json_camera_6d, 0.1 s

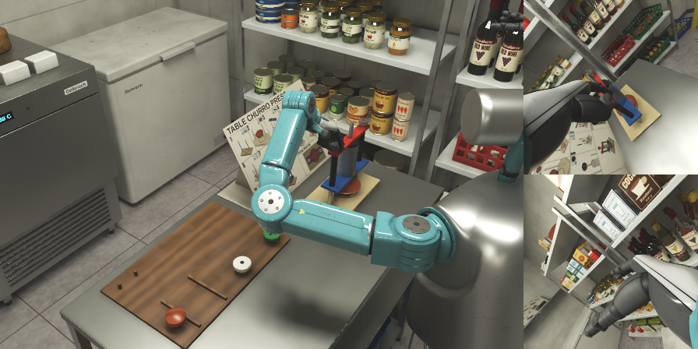R 653 -420 1325, -81 -37 45, 58 -46 67, 96, tips 15 -12 123, 21 106 124, 4 106 125. L 173 -56 1362, 0 80 59, -67 44 -60, 0, tips 33 -78 95, 33 -110 121, 6 -41 64. Base. Camera 991, 0 -81 -59
{"right": {"position": [0.653, -0.420, 1.325], "rotation": [0.034, -0.807, -0.590, 0.584, -0.463, 0.667], "gripper": 0.096, "thumb": [0.015, -0.012, 0.123], "index": [0.021, 0.106, 0.124], "middle": [0.004, 0.106, 0.125]}, "left": {"position": [0.173, -0.056, 1.362], "rotation": [0.746, 0.393, -0.538, -0.666, 0.444, -0.599], "gripper": 0.000, "thumb": [0.033, -0.078, 0.095], "index": [0.033, -0.110, 0.121], "middle": [0.006, -0.041, 0.064]}, "base": [0.000, 0.000, 0.000]}

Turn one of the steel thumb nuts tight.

{"right": {"position": [0.653, -0.420, 1.325], "rotation": [0.033, -0.807, -0.590, 0.584, -0.464, 0.667], "gripper": 0.096, "thumb": [0.015, -0.012, 0.123], "index": [0.021, 0.106, 0.124], "middle": [0.004, 0.106, 0.125]}, "left": {"position": [0.165, -0.054, 1.361], "rotation": [0.750, 0.390, -0.535, -0.662, 0.445, -0.603], "gripper": 0.000, "thumb": [0.033, -0.079, 0.094], "index": [0.028, -0.105, 0.124], "middle": [0.006, -0.041, 0.064]}, "base": [0.000, 0.000, 0.000]}
